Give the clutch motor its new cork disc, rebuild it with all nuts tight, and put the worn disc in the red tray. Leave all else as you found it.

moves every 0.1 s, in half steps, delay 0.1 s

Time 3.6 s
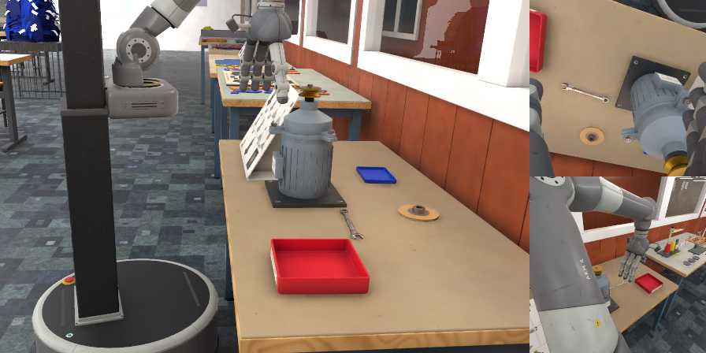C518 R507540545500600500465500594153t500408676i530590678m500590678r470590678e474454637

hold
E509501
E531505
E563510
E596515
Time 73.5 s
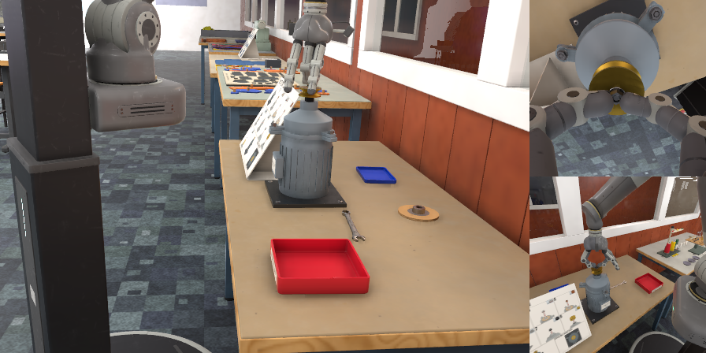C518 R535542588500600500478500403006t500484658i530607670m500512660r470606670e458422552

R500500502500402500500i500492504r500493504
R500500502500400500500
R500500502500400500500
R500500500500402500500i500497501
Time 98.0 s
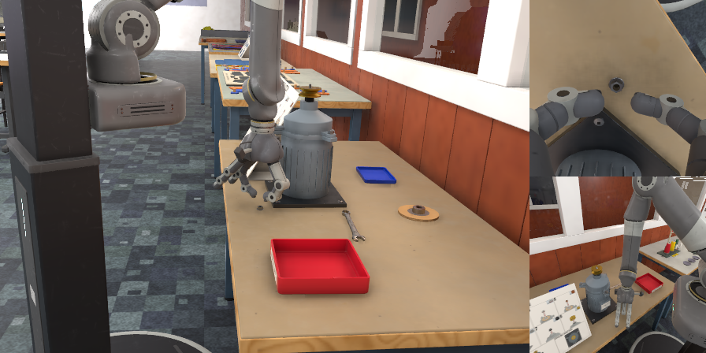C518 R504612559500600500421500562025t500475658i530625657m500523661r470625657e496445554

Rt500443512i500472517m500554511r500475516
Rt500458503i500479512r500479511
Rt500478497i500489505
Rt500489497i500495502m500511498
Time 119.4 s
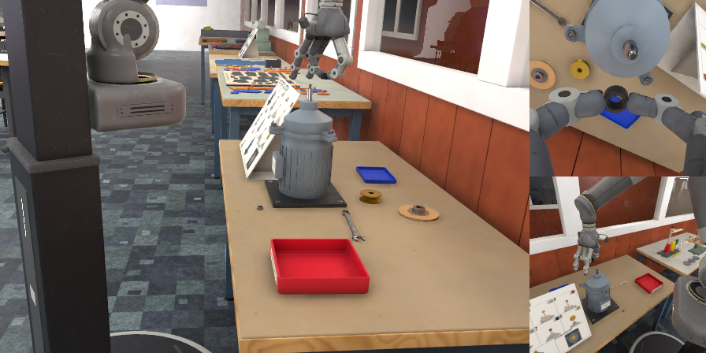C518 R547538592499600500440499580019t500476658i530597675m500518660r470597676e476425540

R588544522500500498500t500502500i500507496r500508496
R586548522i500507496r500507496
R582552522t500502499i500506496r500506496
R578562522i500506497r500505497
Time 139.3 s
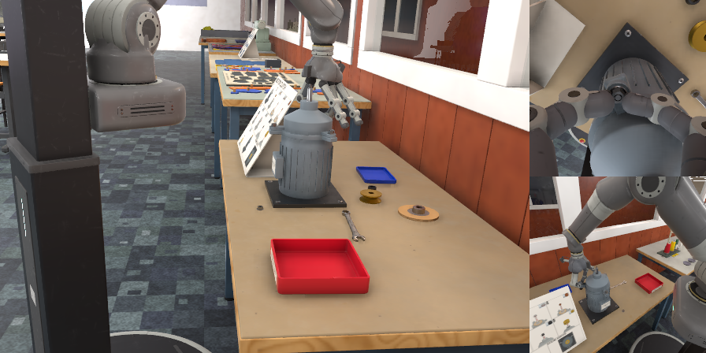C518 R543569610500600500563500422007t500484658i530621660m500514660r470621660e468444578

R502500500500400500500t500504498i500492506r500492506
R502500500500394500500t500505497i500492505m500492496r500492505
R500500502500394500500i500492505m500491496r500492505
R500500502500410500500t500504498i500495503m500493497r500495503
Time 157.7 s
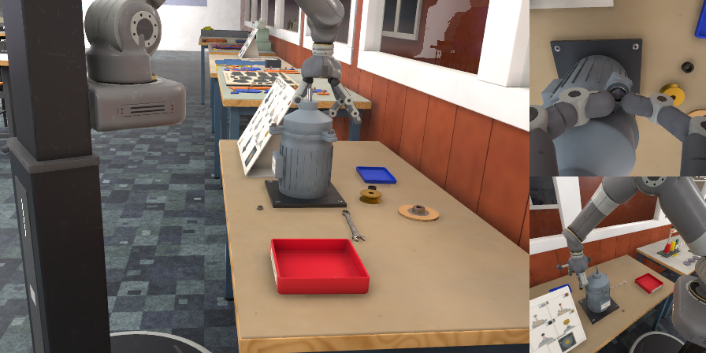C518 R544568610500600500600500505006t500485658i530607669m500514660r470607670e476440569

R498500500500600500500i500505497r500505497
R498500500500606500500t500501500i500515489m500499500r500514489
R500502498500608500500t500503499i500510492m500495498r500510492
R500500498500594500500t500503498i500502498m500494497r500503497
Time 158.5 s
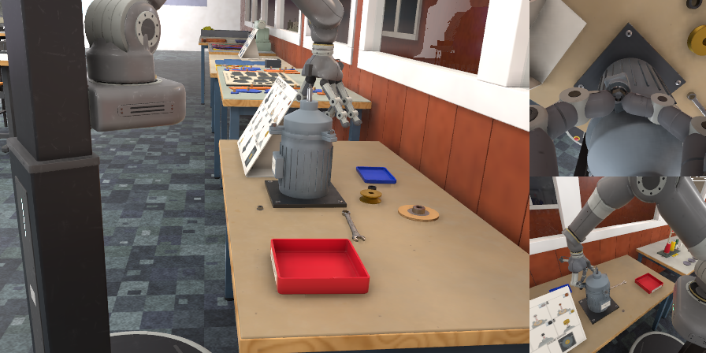C518 R543568610500600500579500438007t500485658i530614666m500515660r470616664e471442575

R500500502500394500500i500498501r500492505
R500500502500410500500t500504498m500494497r500495503
R500500502502484500500t500501499m500498499r500502499
R500500502502564500500t500499500i500505497m500501500r500505497
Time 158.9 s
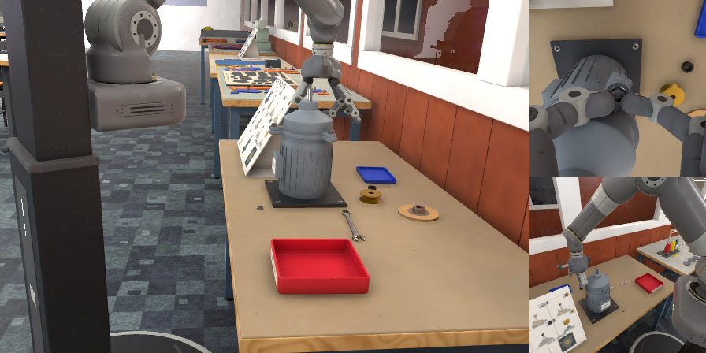C518 R544568610500600500599500512006t500485658i530606672m500514660r470607670e476440569

R498500500500600500500e473512534
R498500500500606502500t500501500i500520485m500499500r500515488
R500500498500602500500t500503499i500516487m500495498r500511492
R500502498500590500500t500505498i500508494m500492497r500501499
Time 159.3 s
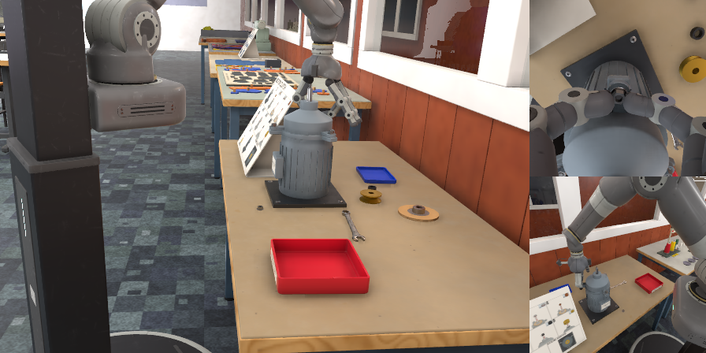C518 R544568610500600501587500450008t500484658i530611668m500516660r470614666e471441574

R500500498500552500500t500505497i500496503m500491496r500492506
R500500500500516500500i500492506m500492496r500492506
Ri500492506r500492505
Ri500492506r500492505
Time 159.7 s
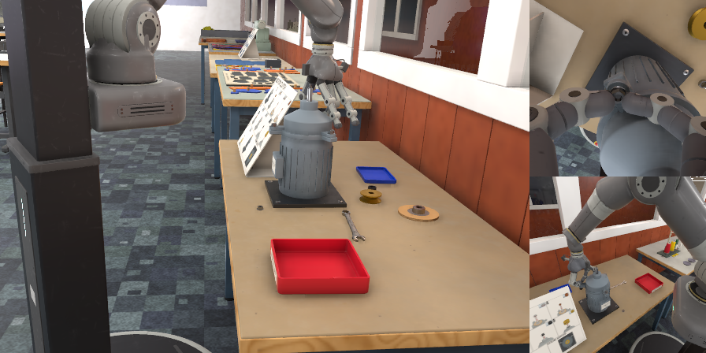C518 R544568610500600501558500418006t500485658i530616664m500514660r470614665e468443578

R500500500500492500500i500492505r500492505
R500500500500460500500t500505497i500492505r500492505
R500500500500424500500i500495503r500492505
R500500500500404500500i500494503r500492505
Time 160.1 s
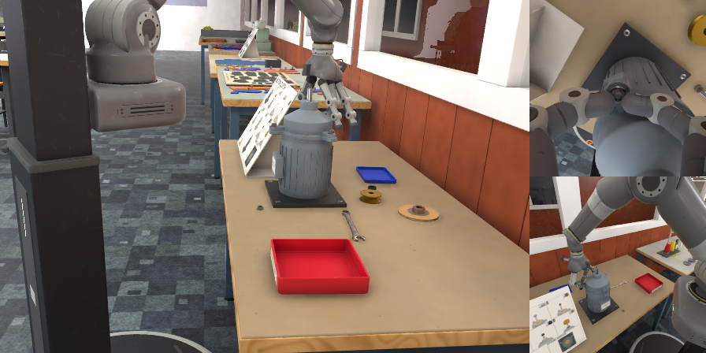C518 R544568610500600500569500427006t500485658i530606671m500514660r470607670e469443576

R500500500500398500500r500491504
R500500502500396500500
R500500502500410500500t500504498i500498501m500494497r500498501
R500500502500484500500t500501499i500501500m500498499r500503499
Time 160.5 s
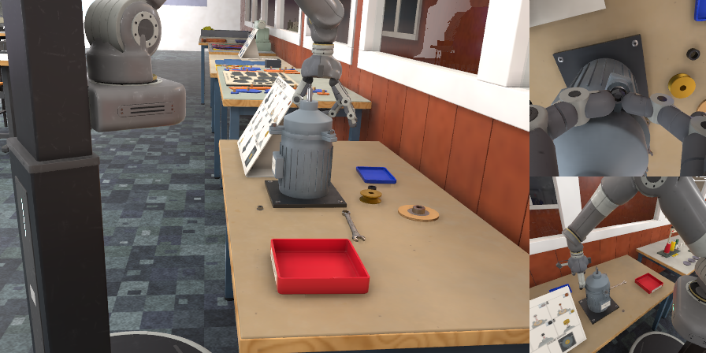C518 R544568610500600500600500496006t500485658i530601674m500514660r470596675e475440570

R500500502500564500500t500499500i500502499m500501500r500505498
R498500500500600500500m500502500
R498502500500606500500t500501499i500523483m500499499r500525483e471512535
R500502498500606500500t500503499i500520486m500495498r500522485
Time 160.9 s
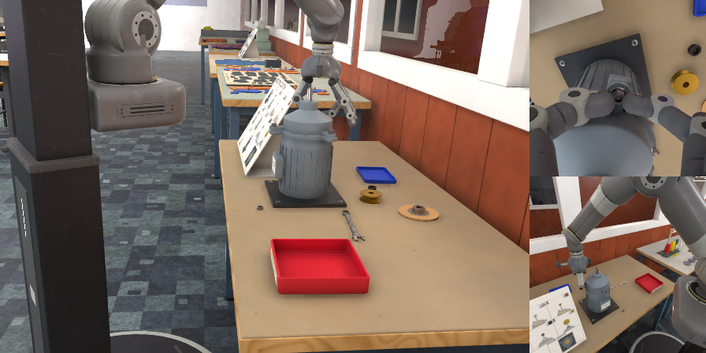C518 R544568610500600500595500469008t500484658i530602673m500515660r470600674e473441572

R500500498500594500500t500503498i500511493m500493497r500512492
R500500498500516500500t500504498i500496503r500496503
R500500500500434500500m500493497r500492506
R502500500500400500500i500492506r500492506
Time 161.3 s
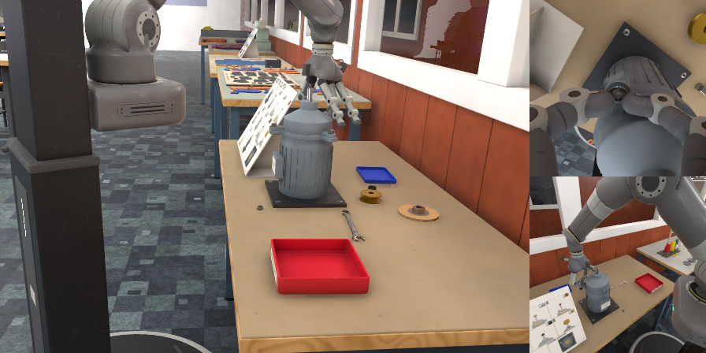C518 R543568610500600500567500426007t500485658i530618663m500515660r470618663e469443577

R502500500500392500500t500505497i500492505m500492496r500492505
R502500502500394500500i500492505r500492505
R500500502502410500500t500504498i500495503m500494497r500495503
R500500502502484500500t500501499i500502499m500498499r500502499
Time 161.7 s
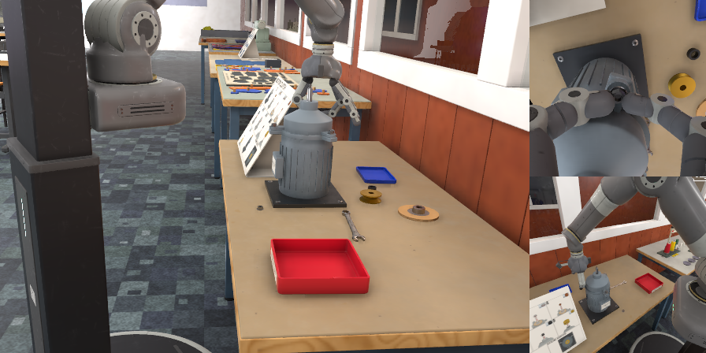C518 R544568610500600500600500496007t500485658i530608670m500514660r470608670e475440570

R500500500500564500500t500499500i500506497m500501500r500505497
R498500502500600500500
R500500500500606500500t500501500i500515488m500499500r500516488
R500500498500606500500t500503499i500511491m500495498r500512491e470516537
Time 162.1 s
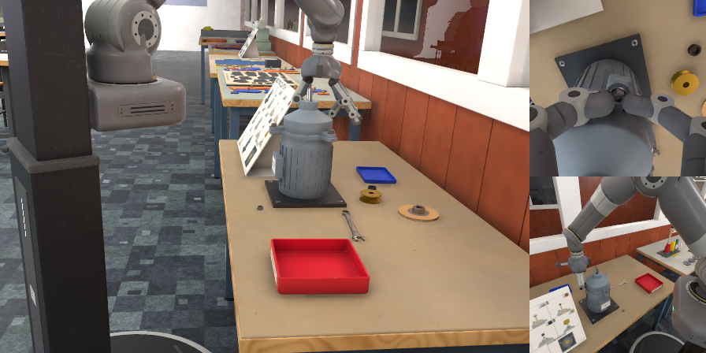C518 R544568610500600501595500469008t500484658i530612667m500515660r470610668e473440572

R500500498500592500500t500505498i500505496m500492497r500502498
R500500500500516500500t500505497i500496503m500492496r500493505
R500500500500434500500i500492506r500492506
R500500500500400500500i500492506r500492505
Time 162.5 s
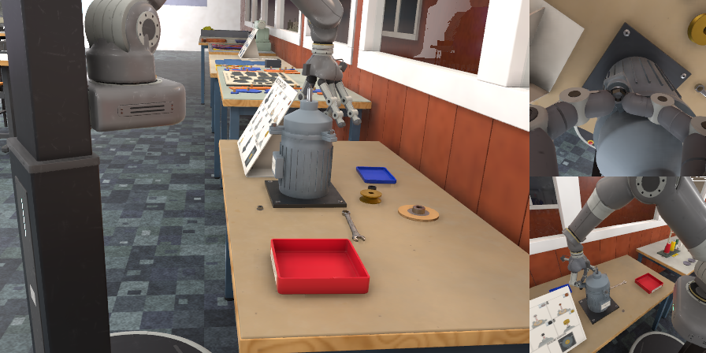C518 R544568610500600500563500422007t500485658i530620662m500515660r470618662e469443577

R500500500500394500500t500505497i500495503r500492505
R500500500500394500500r500492505
R500500500500410500500t500504498i500501500m500494497
R500500502500484500500t500501499m500498499r500501499
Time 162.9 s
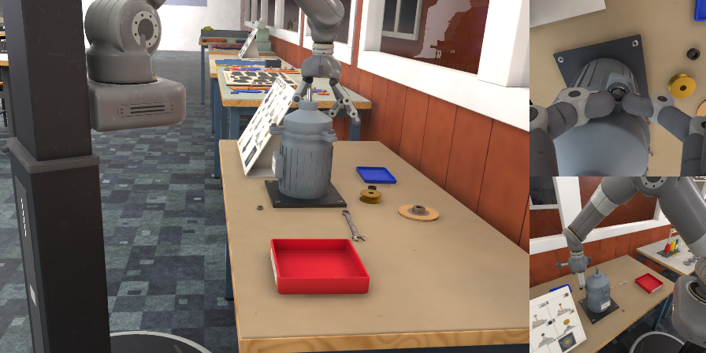C518 R544568610500600500600500496007t500485658i530605672m500515660r470607669e475440570

R500500502500564500500t500499500m500501500r500505497
R500500500500600500500
R500500498500606500500t500501500i500516487m500499500r500517487
R500500498500606500500t500503499i500514489m500495498r500513491
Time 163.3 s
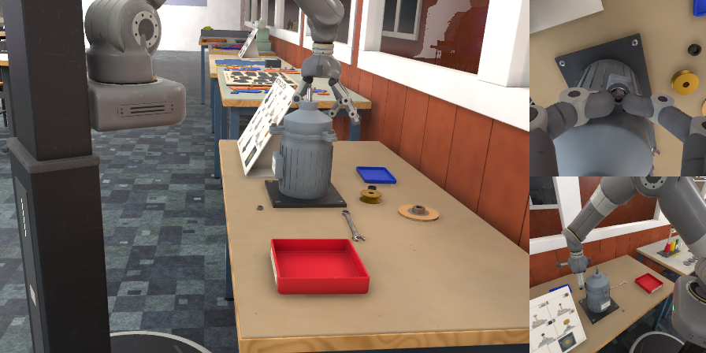C518 R544568610500600500595500469008t500484658i530608670m500515660r470609668e473441572

R500500500500592500500t500505498i500504497m500492497r500503498
R500500500500516500500t500505497i500492506m500492496r500492506
R500502500500434500500i500492506r500492506
R500502500500398500500t500505497i500492505m500492496r500492506
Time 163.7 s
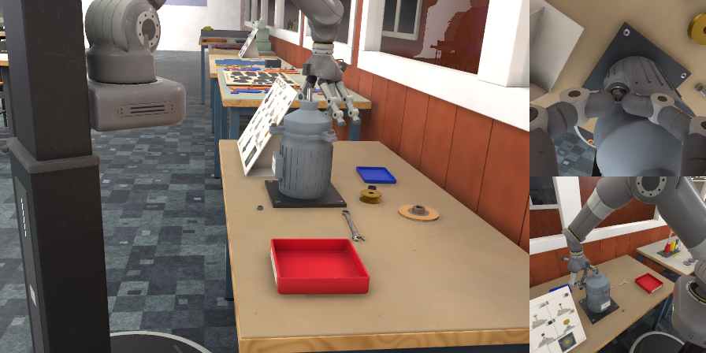C518 R544568610500600500567500426007t500485658i530616664m500514660r470617663e469442576

R500500500500392498500i500492505r500492505
R500500500500394500500i500492505r500492505
R500500502500410500500t500504498i500495503m500494497r500495503
R500500502500484500500t500501499i500501499m500498499r500502499e500500502
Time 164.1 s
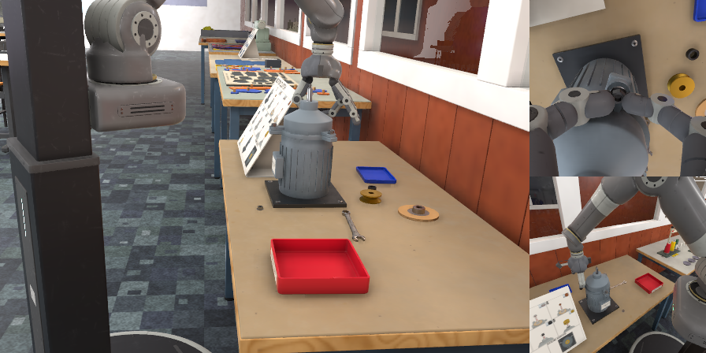C518 R544568610500600500600500496007t500485658i530606670m500514660r470607670e475440569

R500500502500564500500t500499500i500505497m500501500r500506497
R498500502500600500500r500505497
R498500498502606500500t500499500i500518487m500499500r500516488
R500500496502606500500t500502499i500515489m500496498r500512490
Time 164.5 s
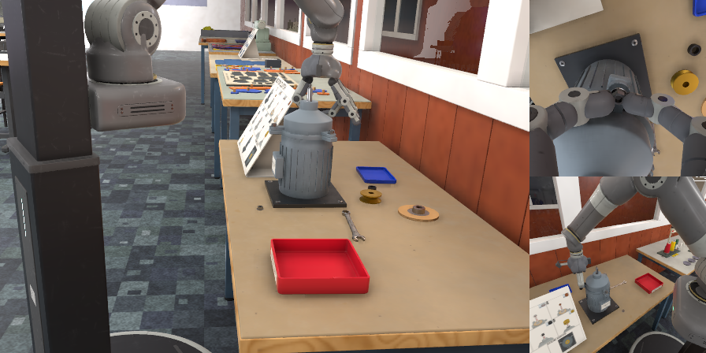C518 R544568610500600500595500469008t500484658i530608669m500516660r470611668e473441572

R500500498500592500500t500503498i500506495m500494497r500505496
R500500500500516500500t500504498i500494504m500494497
R502502500500434500500t500504498m500494497r500495504
R502500500500398500500t500505498i500492506m500493497r500496503
